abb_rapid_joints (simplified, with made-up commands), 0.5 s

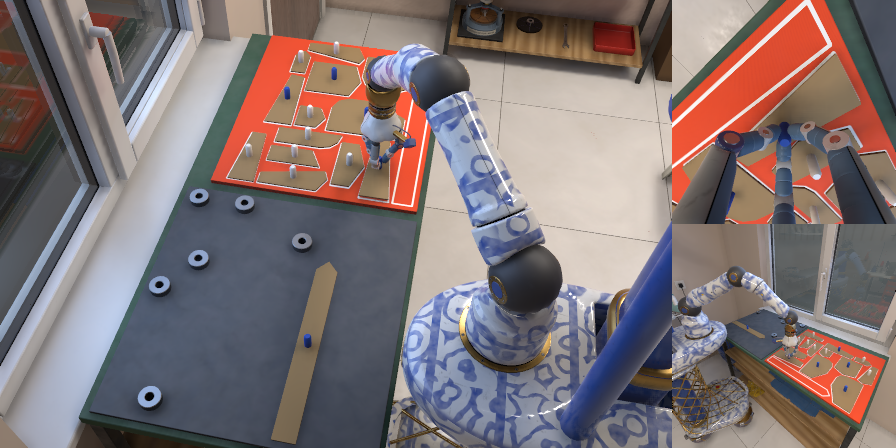R joints 53 55 -10 77 11 49 -88, 349 -478 48, -1 1 -100, 92 38 -1, 9, tips 0 -12 146, 12 7 146, -10 5 146. Torso joints 520. Base. Camera 238 661 1233, 12 -61 -78, -98 -19 0
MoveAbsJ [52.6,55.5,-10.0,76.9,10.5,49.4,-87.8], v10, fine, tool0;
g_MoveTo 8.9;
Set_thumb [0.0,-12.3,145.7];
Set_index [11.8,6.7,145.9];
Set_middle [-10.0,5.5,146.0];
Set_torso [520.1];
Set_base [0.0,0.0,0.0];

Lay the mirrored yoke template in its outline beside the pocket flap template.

MoveAbsJ [52.7,56.2,-9.9,76.7,10.6,48.7,-87.8], v20, fine, tool0;
g_MoveTo 12.4;
Set_thumb [0.0,-14.6,146.0];
Set_index [13.0,7.3,145.9];
Set_middle [-11.2,6.0,146.1];
